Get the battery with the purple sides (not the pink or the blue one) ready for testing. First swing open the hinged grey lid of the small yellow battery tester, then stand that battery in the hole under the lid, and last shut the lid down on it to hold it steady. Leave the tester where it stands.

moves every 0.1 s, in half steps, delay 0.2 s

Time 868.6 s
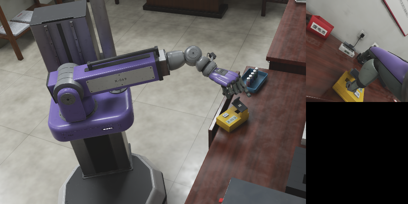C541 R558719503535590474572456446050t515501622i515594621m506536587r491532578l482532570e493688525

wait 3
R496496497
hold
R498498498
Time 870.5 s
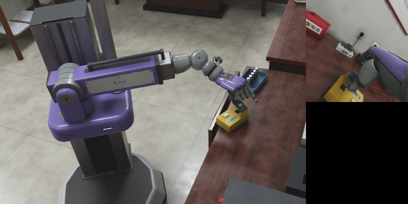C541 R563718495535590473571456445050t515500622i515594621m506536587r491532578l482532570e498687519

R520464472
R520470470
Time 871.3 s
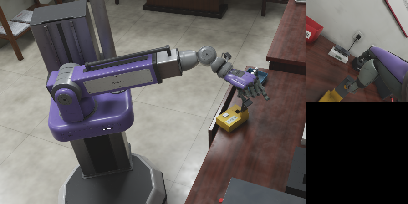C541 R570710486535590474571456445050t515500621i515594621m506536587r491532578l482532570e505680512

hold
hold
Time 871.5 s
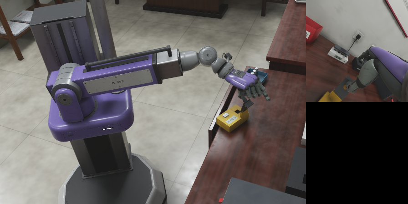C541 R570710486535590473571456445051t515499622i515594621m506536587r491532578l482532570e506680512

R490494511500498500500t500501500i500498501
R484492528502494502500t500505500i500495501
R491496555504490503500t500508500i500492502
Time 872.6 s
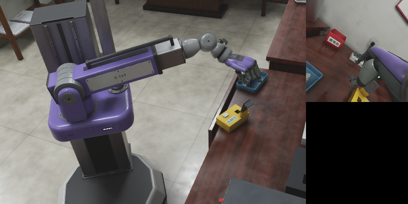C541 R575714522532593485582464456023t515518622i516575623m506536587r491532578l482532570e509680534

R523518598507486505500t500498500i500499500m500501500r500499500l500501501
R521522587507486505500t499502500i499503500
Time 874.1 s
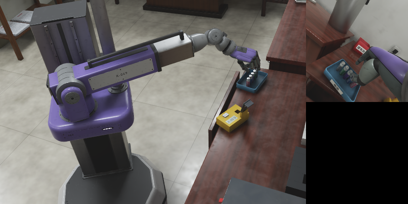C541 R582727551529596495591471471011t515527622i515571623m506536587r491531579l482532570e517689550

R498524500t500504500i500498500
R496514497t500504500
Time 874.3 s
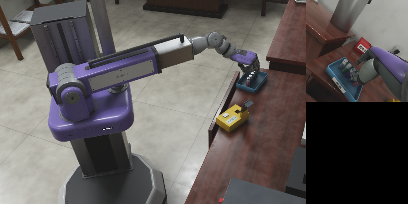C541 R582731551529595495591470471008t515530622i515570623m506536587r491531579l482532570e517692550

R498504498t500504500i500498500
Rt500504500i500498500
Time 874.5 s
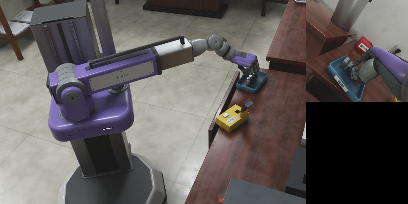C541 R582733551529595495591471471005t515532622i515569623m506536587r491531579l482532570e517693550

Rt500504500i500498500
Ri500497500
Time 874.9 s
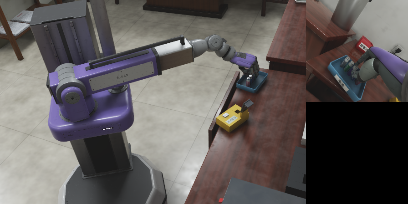C541 R582733551529595495591471471000t515536622i515567623m506536587r491531579l482532570e517693550

Rt500502499i500498500r500500499
Rt501507497i501493499m500500498r500499497l501500498
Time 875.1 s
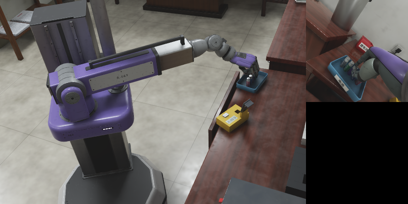C541 R582733551529595495591471471000t515537623i515565623m506536587r491531579l482532570e517693550

Rt501513494i502487497m500498496r500499496l501499496
Rt501514494i502487497m500498496r500499496l502499496
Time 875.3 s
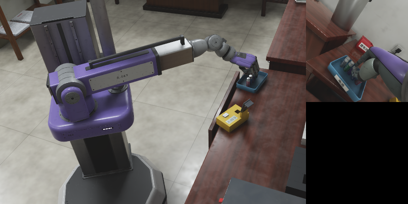C541 R582733551529595495591471471000t516537622i516564622m506536586r491531578l482532570e517693550

Rt501516494i502486497m500498496r500499496l502499496
Rm500498496r500499496l502500496
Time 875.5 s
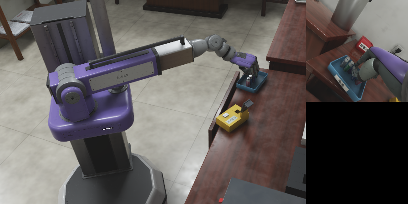C541 R582733551529595495591471471000t516538622i516562622m506535584r492531576l482532567e517693550

R498488498m500498496r500499496l501499496
R498472498i502488497m500499496r500499496l501499496
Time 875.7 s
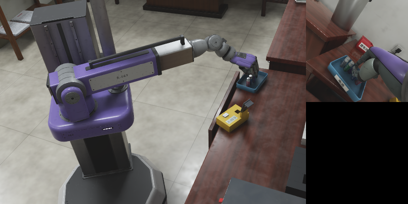C541 R582733551529595495591471471000t515538622i516561622m506534582r492530573l484531564e517693550

R498452498t502517493m501499496r500499496l500499496
R498436500m501499496r500499496
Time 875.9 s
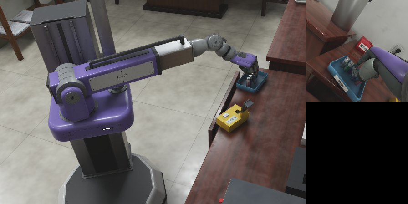C541 R582732551529595495591471471000t515538622i516561622m506533581r492529572l484531562e517693550

R495426493498502500500m500499496r500499496
R489426480498504500500m500499496r500500496l500501499
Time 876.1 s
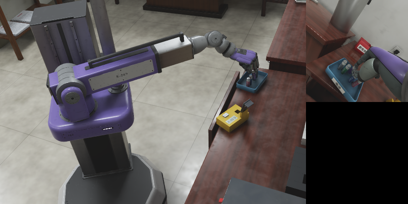C541 R582725551529595495591470471000t515538622i516561622m507533578r492529569l484530559e517687550

R474444456496510499500m500499496r500500496l500501499
R459474430494516499500m500499496l500501499
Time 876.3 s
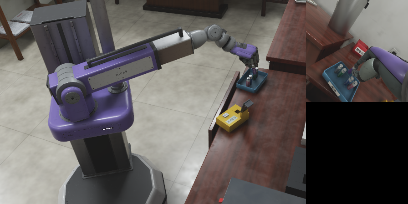C541 R581718550529595494591470470000t515538622i516561622m507532576r492528567l483530558e516681550

R447498410492522497500
R443506402490524497500m500500497r500500497
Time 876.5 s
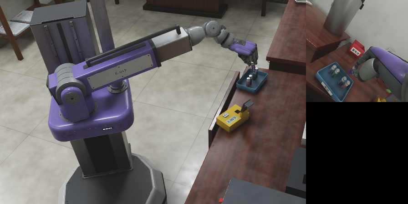C541 R578714543529595491589470466000t515538622i516561622m507532573r492528566l483531557e513678547

R443508402492524499500
R443508402494522501500
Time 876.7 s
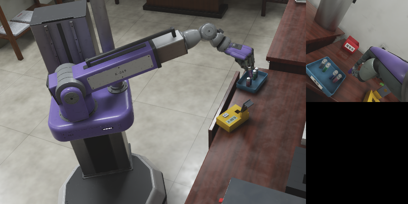C541 R572715534529595486586467460000t515538622i516561622m507531572r492528565l483531557e508680542

R445508402497520504500
R445510402503516506500
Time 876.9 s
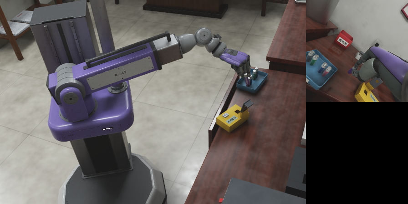C541 R568716526529594483583467456000t515538622i516561622m507532571r492528564l483531556e505680540

R452514407507514509500
R462520418511512512500
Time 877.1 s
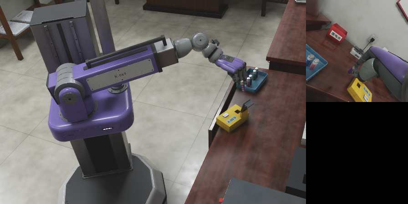C541 R561717514525595481581469450000t515538622i516561622m507532571r492528564l483531556e499681530

R478524439511512512500
R490526456509510509500
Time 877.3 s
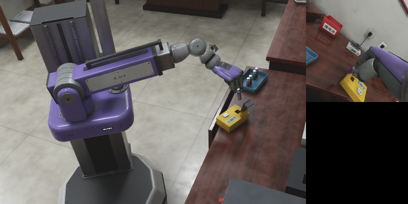C541 R557719506521596484579473445000t515538622i516561622m507532571r492528564l483531556e497681524

R496520473505506507500
R498510488504504503500
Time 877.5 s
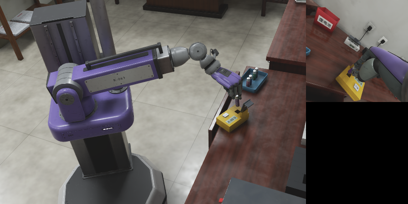C541 R556722501517598487578478442000t515538622i516561622m507532571r492528564l483531556e498682520

hold
R498498500500500500500
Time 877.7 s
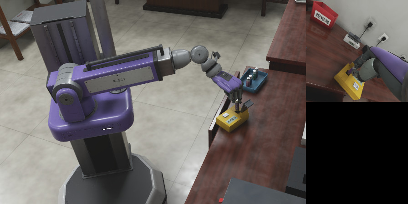C541 R556723500516598487578480441000t515538622i516561622m507532571r492528564l483531556e498683519

hold
hold
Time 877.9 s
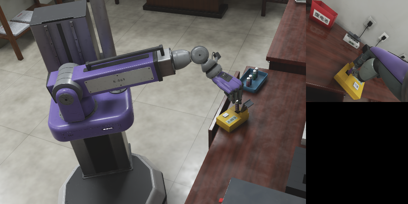C541 R556723500516598488578480440000t515538622i516561622m507532571r492528564l483531556e499683518

R500502498t503517493i501489497m500501499
R503506496
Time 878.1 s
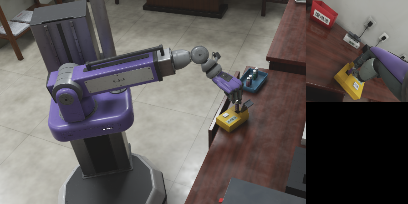C541 R556723500516598488578480440000t515538622i516561622m507532571r492528564l483531556e499683518

R501510496
R500512498
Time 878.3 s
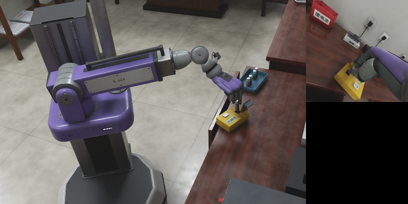C541 R556724500516598488578480440000t516538622i516561622m507532570r492528564l483531556e499683518

R498516498
R500522498
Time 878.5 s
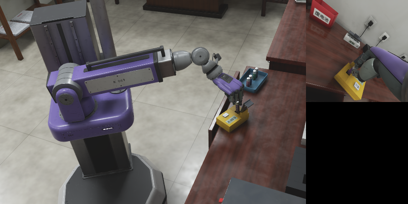C541 R556725499516598488578480440000t516538622i516561622m507533570r492528564l483531556e499684518

R498526498
R498526498
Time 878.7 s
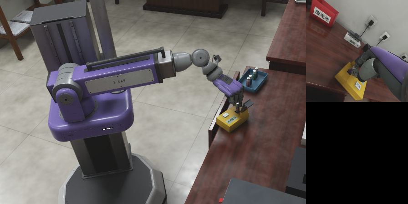C541 R556728499516598488578480440000t516538622i516561622m507533570r492528564l483531556e499686518

R498514498
hold
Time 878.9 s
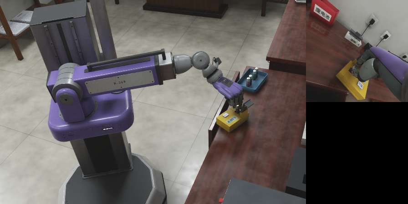C541 R556730499516598488578480440000t516538622i516561622m507533570r492528564l483531556e499687518

hold
Rt502513495i501492498
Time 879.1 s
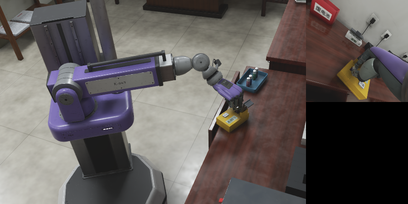C541 R556731499516598488578480440000t516538622i516561622m507533570r492528564l483531556e499689518

Rt500504499i500497500r500500499
R498496500t500499500i500499500r500500501
R498492500i500499500r499500500
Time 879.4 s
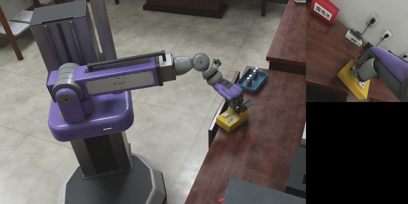C541 R556731499516598488578480440000t516538622i516562622m507533570r492528564l483531556e499689518

R498480502t500499500i500501500r500500499
R496464503500502500500r500500499
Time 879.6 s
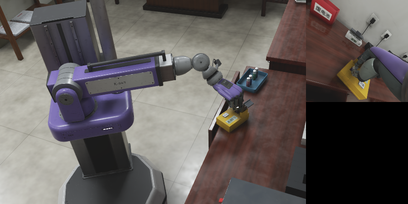C541 R556731499516598488578480440000t516536623i516562622m507533570r492528565l483531557e499689518

R493444505498506498500t500498499i499503500
R491430505498508498500t500492499i499506500m500500504r500500503l500500503
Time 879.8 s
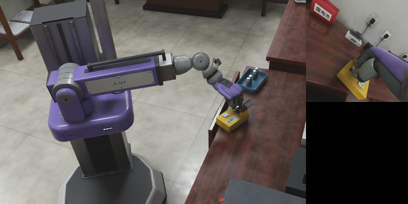C541 R556729499516598488578480440000t516535623i516563622m507533570r492528565l483531557e499686518

R497422496498510498500t500489500i500509501m500501505l500500505
R504426484498510498500t500488500i500510500m500502511r499502507l500501510
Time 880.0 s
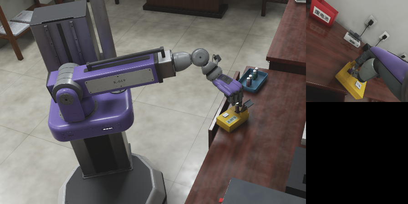C541 R556723500516598487576479439000t516535622i515564623m507533570r492528565l483531557e499681520

R521448464498508498500t499489500i500511500m500501506r499501506l500500506
R533476448t500491500i500508500m500500507
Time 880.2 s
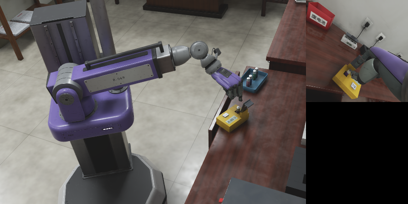C541 R555715500516598486574478436010t516527622i515570623m507533574r492528568l483531560e500675520

R538502445t500494500i500504500m499501506r500501503l500500505
R532520454r500501503
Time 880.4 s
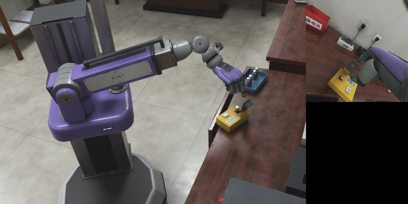C541 R558711496517597485572478435020t515521622i515577623m507534580r491529573l482531565e503673516

R520534472r500501503
R505540491m500501502r500501502l500501502
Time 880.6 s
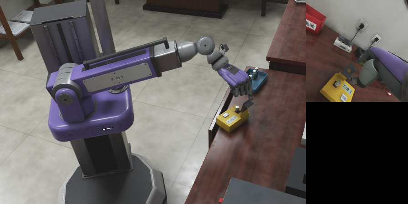C541 R561711492516598485572478434024t515518622i515579623m507534583r491530574l482531566e505673514

R493530505m500501502l500501502
R486516512
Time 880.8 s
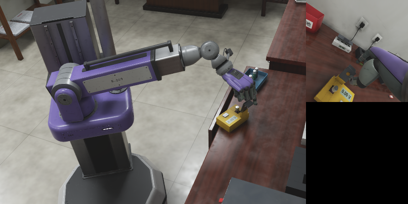C541 R564716488516597485572478434026t515516622i515579623m506535585r491531577l482531569e508678512

R481498518m500501501
R479488523498498498500l500501501
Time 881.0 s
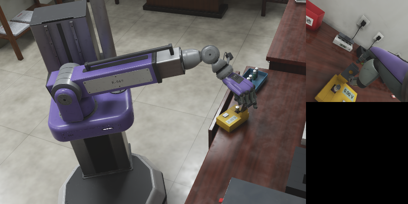C541 R563719489517597485572478435026t515516622i515579623m506536586r492531578l482532570e506680513

R474482531498496498500
R469484536498494498500
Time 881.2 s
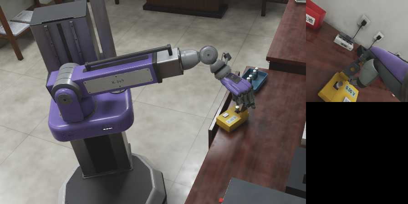C541 R561718491517597485572477435027t515516622i515579623m506536587r492531578l482532570e504679514

R467490538i500499499
R464498540502496502500i500499500
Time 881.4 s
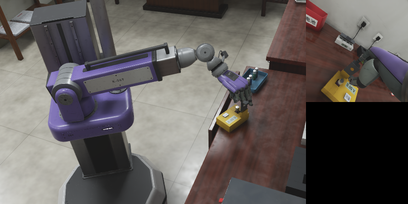C541 R559717494518597484573476436027t515516622i515580623m506536587r492531578l482532570e501678517

R467506538505494507500
R471512533509494509500
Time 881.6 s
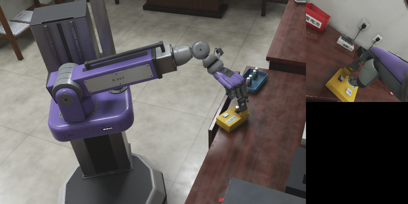C541 R556716498519597484574475437027t515516622i515579623m506536587r492531578l482532570e497678520

R476516527509494511500
R481518520509496511500
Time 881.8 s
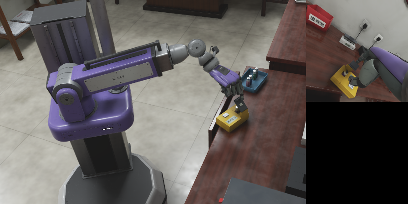C541 R553717501517597485575477438027t515516622i515579623m506536587r492531578l482532570e496678521

R488520511
R494522503504498503500
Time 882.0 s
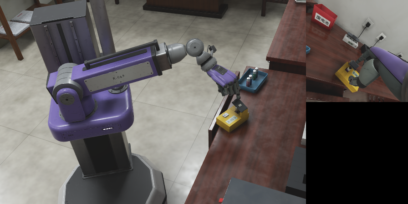C541 R550719505513599489577483439027t515516622i515579623m506536587r492531578l482532570e495678522

R496520499
R498520500
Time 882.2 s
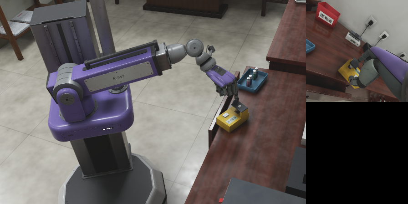C541 R549721506511599491578486439027t515516622i515579623m506536587r492531578l482532570e494680522

R498516498
hold
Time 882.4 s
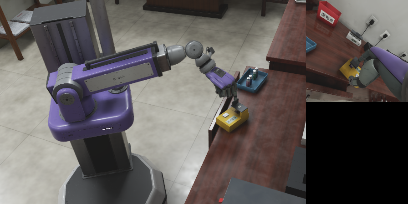C541 R549722506512599491578485440027t515516622i515580623m506536587r492531578l482532570e494681522

Ri500498499
hold
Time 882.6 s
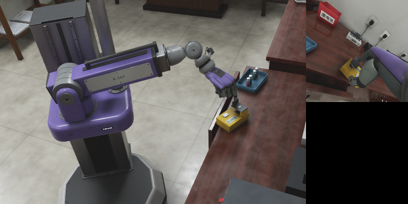C541 R549722506513599491578484440027t515516622i515581623m506536587r492531578l482532570e494681522

hold
R498498500t500495500i501503500
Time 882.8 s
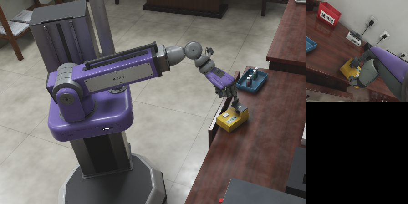C541 R549722506513599490578484440027t515516622i515580623m506536587r492531578l482532570e494681522

R496480501t500491500i501508500
R494452503500500500500t500489500i501512499
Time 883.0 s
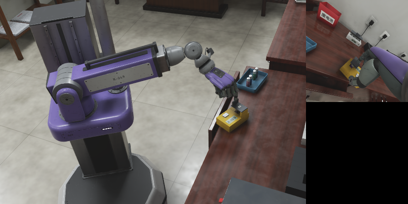C541 R549723506513599490578484440027t515516622i514580622m506536587r492531578l482532570e494681522

R490428503497500496500t499491500i500511499
R488414500491500489500t500494500i500505500
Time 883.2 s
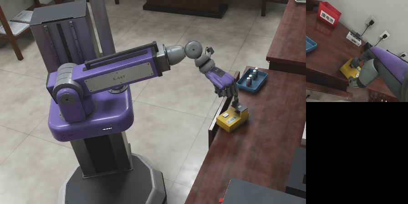C541 R549720507512599491578485440036t515510622i515586622m506536587r492531578l482532570e493678523

R490416497490500487500t500497500
R492432497490500487500i500499500
